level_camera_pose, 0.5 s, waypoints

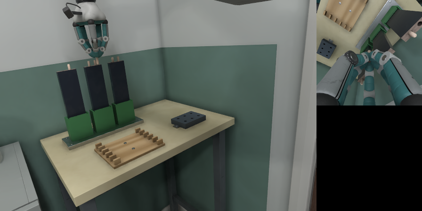R -210 37 735, 1 100 0, -33 0 94, 2, tips 0 -8 147, 8 -3 147, 6 7 147, -5 7 149, -9 -2 147. Base. Camera 337, -3 31 95, 99 10 0
R448509434501600500467500594002t500500500i500500500m500500500r500500500l500500500 B500500500

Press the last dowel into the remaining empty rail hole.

R422506426500600500467500594012t500516490i477509482m487479482r517477481l522508483
